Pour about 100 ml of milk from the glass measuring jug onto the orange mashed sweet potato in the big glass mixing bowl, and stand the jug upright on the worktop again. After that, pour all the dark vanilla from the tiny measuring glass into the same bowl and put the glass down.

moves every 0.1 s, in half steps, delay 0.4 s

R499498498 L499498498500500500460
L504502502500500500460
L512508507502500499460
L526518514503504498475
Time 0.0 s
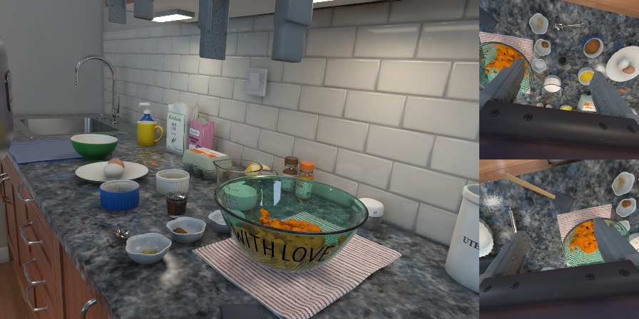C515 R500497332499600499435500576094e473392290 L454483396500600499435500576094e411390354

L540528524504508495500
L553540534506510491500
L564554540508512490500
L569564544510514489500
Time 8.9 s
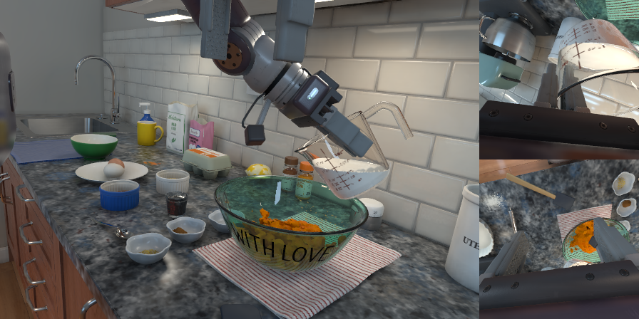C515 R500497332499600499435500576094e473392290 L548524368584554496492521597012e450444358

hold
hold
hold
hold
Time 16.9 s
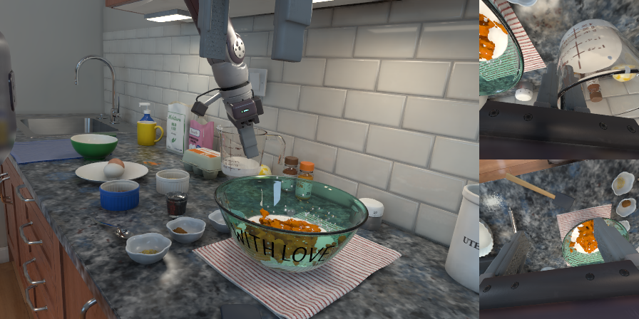C515 R500497332499600499435500576094e473391289 L511547434531593518474490596012e457441393

L494520494
L496516498501500502524
hold
hold
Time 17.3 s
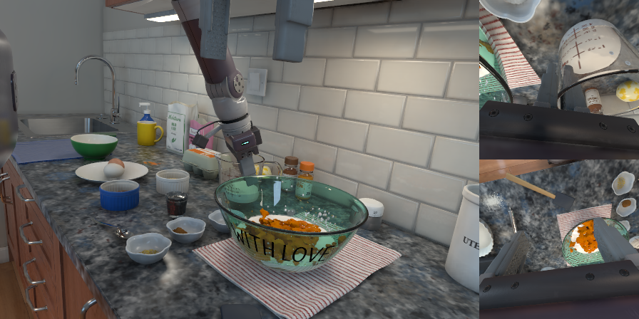C515 R500497332499600499435500576094e473391289 L512563434531593519471491595012e460453395

hold
hold
hold
hold
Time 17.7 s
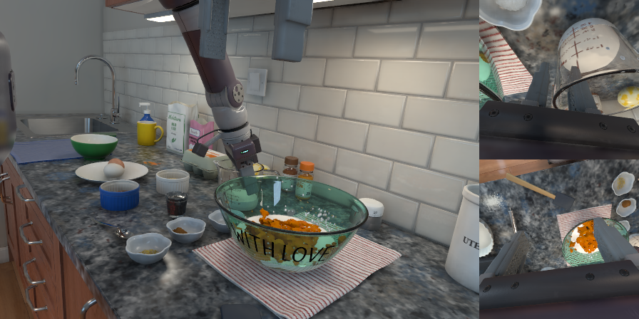C515 R500497332499600499435500576094e473391289 L512566434531593519471490595029e460457395

hold
hold
L495488496
L490476492
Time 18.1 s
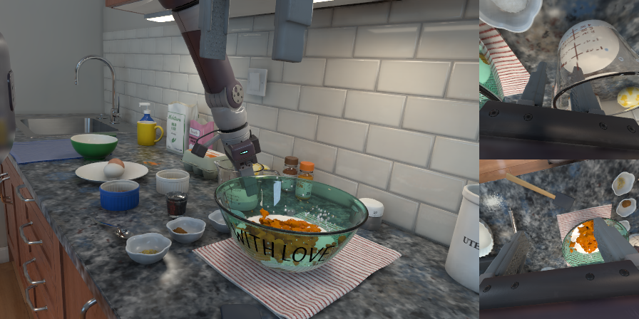C515 R500497332499600499435500576094e473392290 L511566434530593519471490595036e460457395

L483456489
L479440485
L472426482
L465422480499500498536
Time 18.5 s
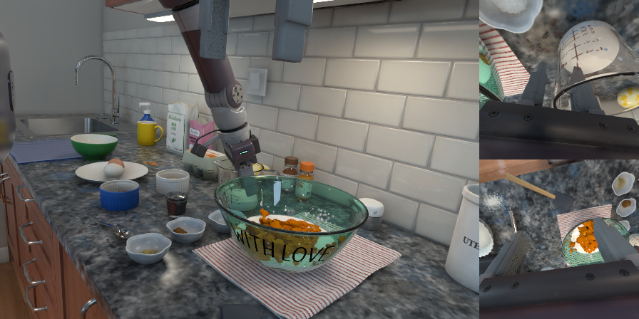C515 R500497332499600499435500576094e473392289 L511566434530593519471490595036e460456395

L451440479497504495500
L438460481496506491500
L429476482498506489500
Re500500500 L413490480498506487500e417496478
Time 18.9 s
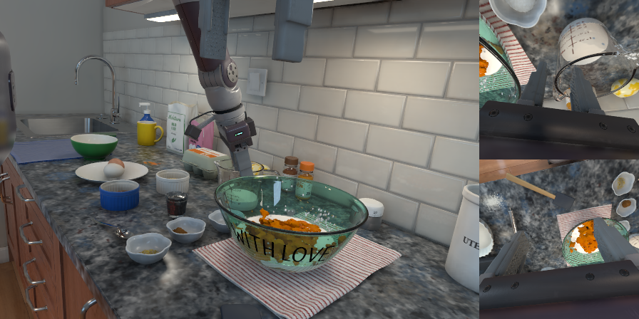C515 R500497332499600499435500576094e473392290 L507554431531593520470490595036e457443393

L403506479498506487500
L400520482498506487500
L403532482498508487500
Re503500501 L411546484497508485500e434544498
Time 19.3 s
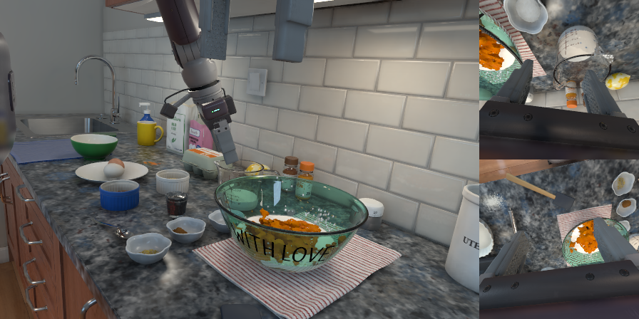C515 R500497332499600499435500576094e473392290 L496545428537591517473493596072e445434389

Re503500501 L426554486496506486500e453546516
Re498500501 L451560491497506488500e470552524
L476556496499506491500e487550528
Re498502497 L496542498e500538522
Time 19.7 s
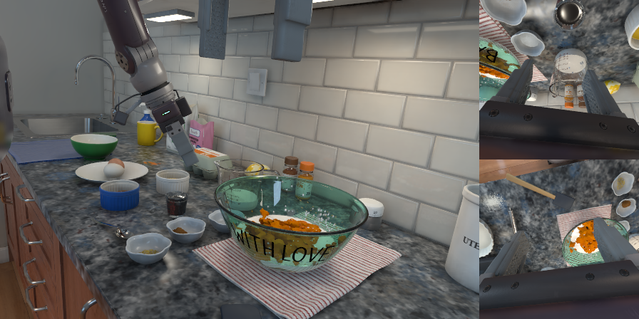C515 R500497332499600499435500576094e473392290 L475548424547587515477496597072e427439384

L504524499e507520515
L505508497502500499500
hold
hold
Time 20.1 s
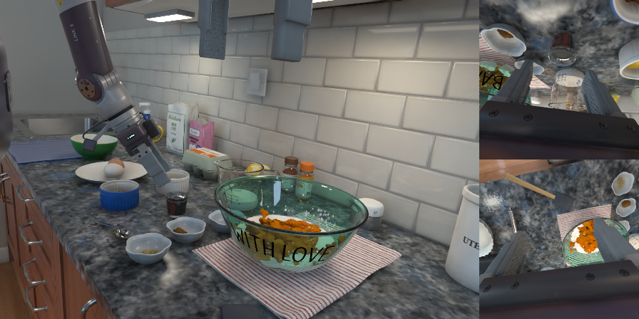C515 R500497332499600499435500576094e473392290 L465558423555583511481500598072e419449389

L499498498
hold
hold
hold
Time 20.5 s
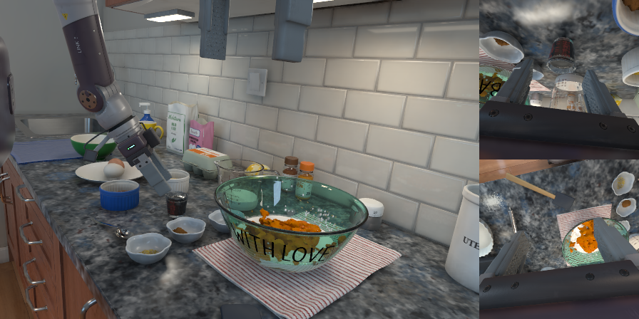C515 R500497332499600499435500576094e473392289 L465563423557582510482500598072e420452390

hold
hold
hold
hold
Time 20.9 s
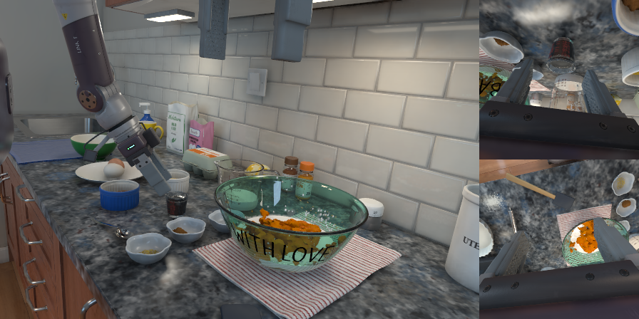C515 R500497332499600499435500576094e473392289 L465563423557582511482500598072e420452390

hold
hold
hold
hold
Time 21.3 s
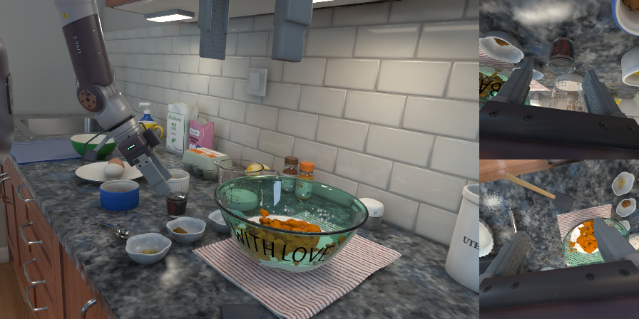C515 R500497332499600499435500576094e473392289 L465563423557582511482500598072e420452390

hold
hold
hold
hold
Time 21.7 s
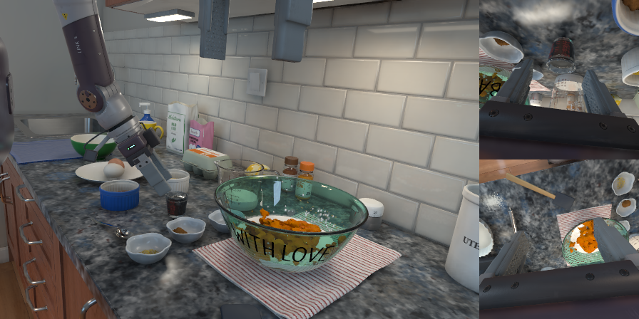C515 R500497332499600499435500576094e473392289 L465563423557582511482500598072e420452390

hold
hold
hold
hold
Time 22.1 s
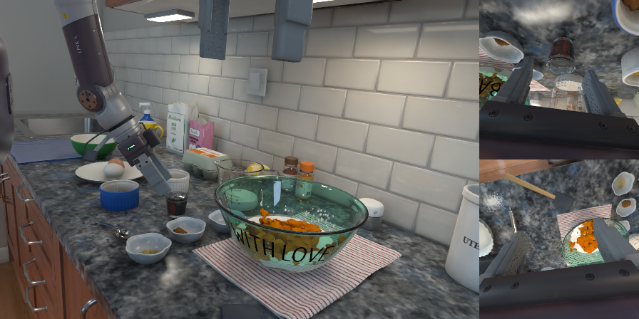C515 R500497332499600499435500576094e473392289 L465563423557582511482500598072e420452390

hold
hold
hold
hold
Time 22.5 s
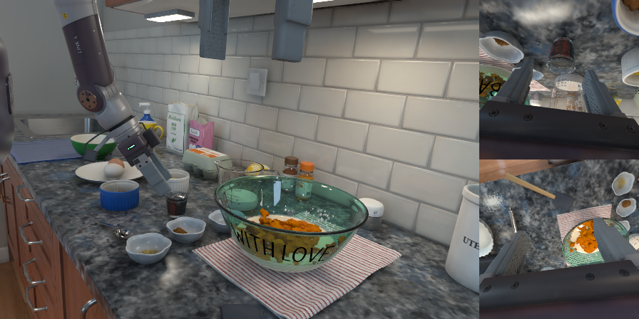C515 R500497332499600499435500576094e473392289 L465563423557582511482500598072e420452390

hold
hold
hold
hold
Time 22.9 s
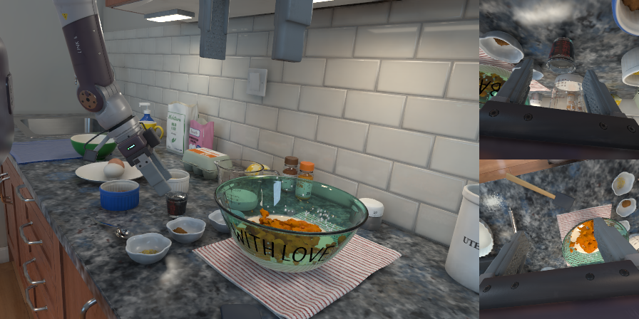C515 R500497332499600499435500576094e473392289 L465563423557582511482500598072e420452390

hold
hold
hold
hold
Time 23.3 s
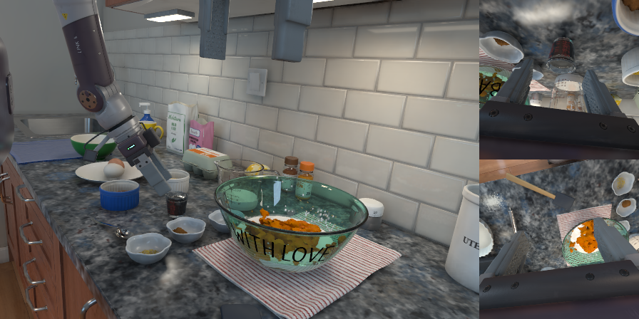C515 R500497332499600499435500576094e473392289 L465563423557582511482500598072e420452390

hold
hold
hold
hold
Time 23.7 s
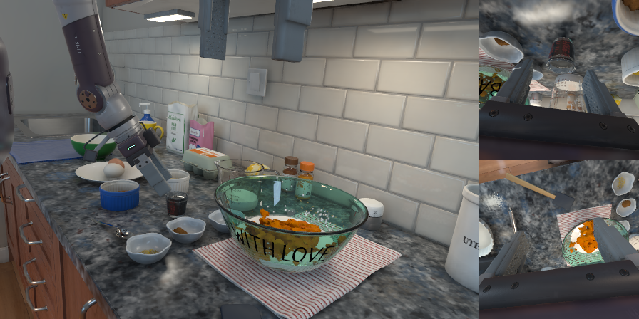C515 R500497332499600499435500576094e473392289 L465563423557582511482500598072e420452390

hold
hold
hold
hold
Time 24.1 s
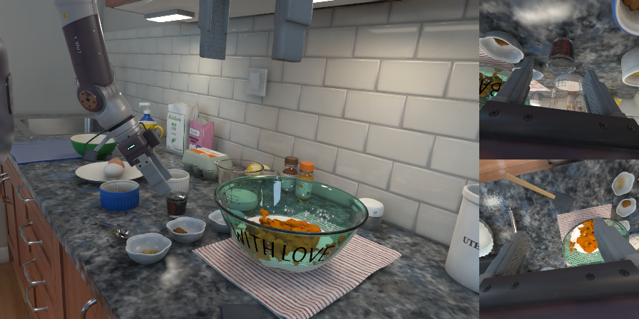C515 R500497332499600499435500576094e473392289 L465563423557582511482500598072e420452390

hold
hold
hold
hold
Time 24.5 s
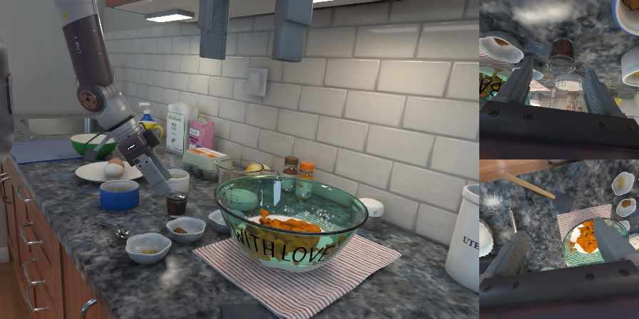C515 R500497332499600499435500576094e473392289 L465563423557582511482500598072e420452390

hold
hold
hold
hold
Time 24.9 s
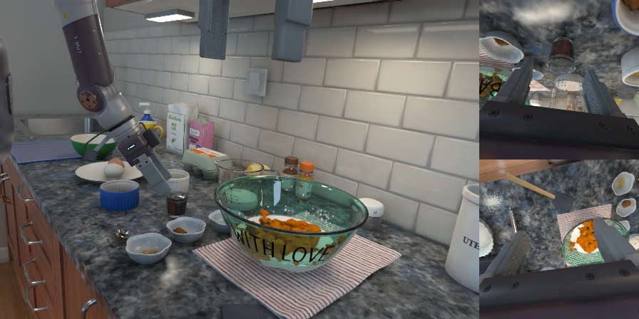C515 R500497332499600499435500576094e473392289 L465563423557582511482500598072e420452390

hold
hold
hold
hold
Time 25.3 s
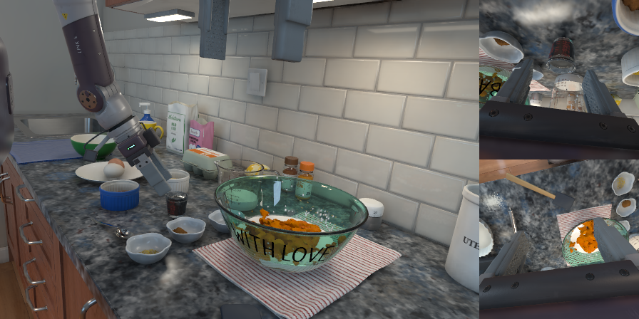C515 R500497332499600499435500576094e473392289 L465563423557582511482500598072e420452390

hold
hold
hold
hold
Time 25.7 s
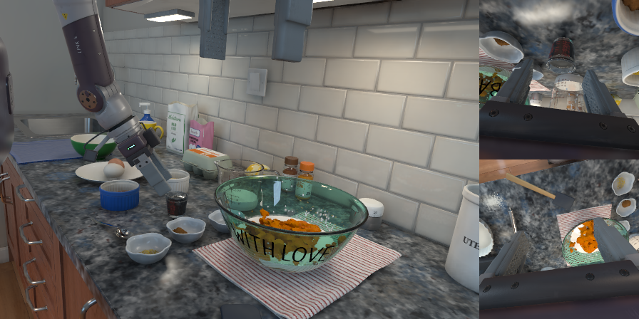C515 R500497332499600499435500576094e473392289 L465563423557582511482500598072e420452390

hold
hold
hold
hold
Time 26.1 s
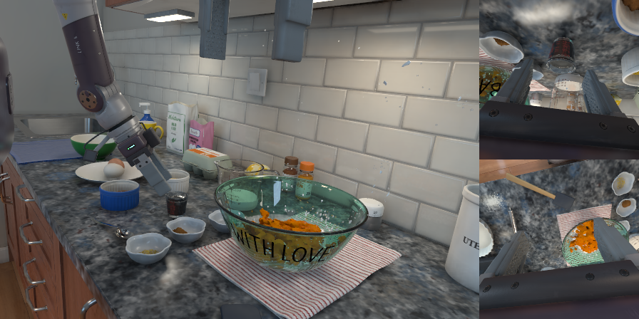C515 R500497332499600499435500576094e473392289 L465563423557582511482500598072e420452390

hold
hold
hold
hold
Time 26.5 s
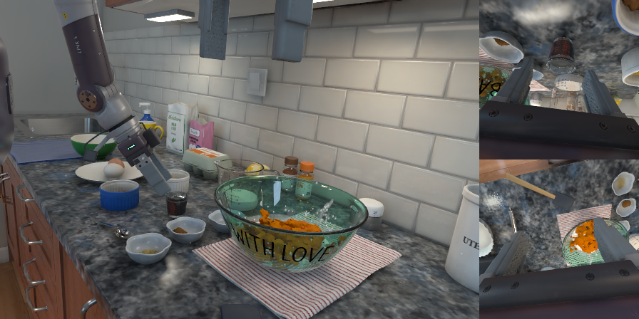C515 R500497332499600499435500576094e473392289 L465563423557582511482500598072e420452390

hold
hold
hold
hold
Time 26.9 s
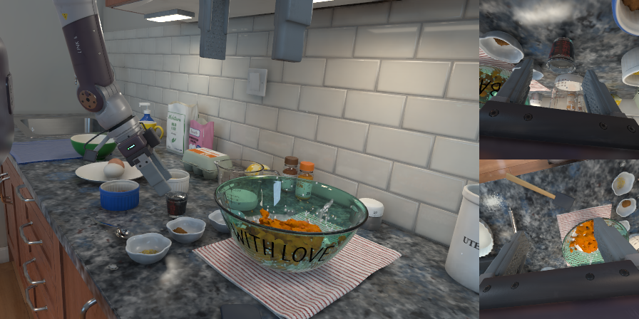C515 R500497332499600499435500576094e473392289 L465563423557582511482500598072e420452390

hold
hold
hold
hold
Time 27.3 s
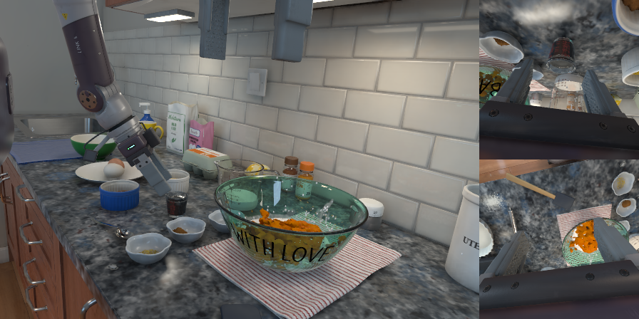C515 R500497332499600499435500576094e473392289 L465563423557582511482500598072e420452390

hold
hold
hold
hold
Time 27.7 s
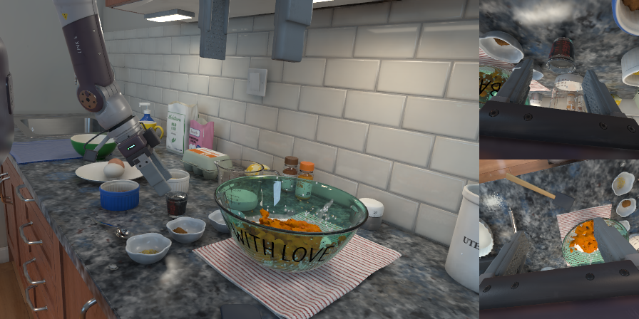C515 R500497332499600499435500576094e473392289 L465563423557582511482500598072e420452390

hold
hold
hold
hold
